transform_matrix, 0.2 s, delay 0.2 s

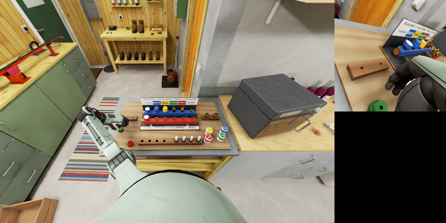R 557 407 952, 0 0 -100, 63 -77 0, 52, tips 19 21 149, 31 92 150, 8 92 150, -13 48 79. Base. Head 7 49. Camera 107 11 1680, 65 8 -75, 12 -99 0
matrix: 0.773 0.634 0.002 0.557 0.634 -0.773 -0.005 0.407 -0.002 0.005 -1.000 0.952; gripper: 0.052; thumb: 0.019 0.021 0.149; index: 0.031 0.092 0.150; middle: 0.008 0.092 0.150; ring: -0.013 0.048 0.079
base: 0.000 0.000 0.000
head: 0.123 0.855

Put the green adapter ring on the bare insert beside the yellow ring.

matrix: 0.772 0.636 0.000 0.554 0.636 -0.772 0.002 0.413 0.002 -0.002 -1.000 0.949; gripper: 0.053; ring: -0.013 0.048 0.080
head: 0.121 0.855
